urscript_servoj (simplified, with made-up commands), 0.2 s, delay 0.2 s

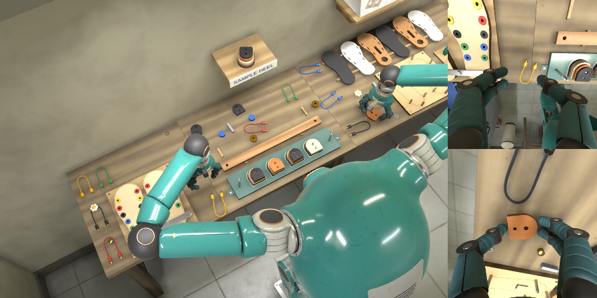R joints 54 102 -57 123 87 -63 19, 361 -403 17, 1 0 -100, 93 37 1, 51, tips 0 -34 146, 12 33 147, -12 33 146. L joints 78 95 -52 130 -81 87 -35, 371 303 143, 0 0 -100, -3 -100 0, 48, tips 0 33 146, 12 -32 147, -12 -32 147. Torso joints 435. Base. Camera -216 453 1475, 44 -17 -88, -46 -88 -6
right: servoj([0.9479, 1.7749, -1.0008, 2.1402, 1.5119, -1.1042, 0.3242])
right: rq_move(153)
right: set_thumb([0.000, -0.034, 0.146])
right: set_index([0.012, 0.033, 0.147])
right: set_middle([-0.012, 0.033, 0.146])
left: servoj([1.3661, 1.6515, -0.9162, 2.2668, -1.4087, 1.5110, -0.6129])
left: rq_move(158)
left: set_thumb([0.000, 0.033, 0.146])
left: set_index([0.012, -0.032, 0.147])
left: set_middle([-0.012, -0.032, 0.147])
set_torso([0.435])
set_base([0.000, 0.000, 0.0000])

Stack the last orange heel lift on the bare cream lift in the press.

right: servoj([0.9477, 1.7739, -1.0009, 2.1387, 1.5118, -1.1038, 0.3233])
right: rq_move(195)
right: set_thumb([0.000, -0.031, 0.146])
right: set_index([0.012, 0.027, 0.147])
right: set_middle([-0.012, 0.029, 0.147])
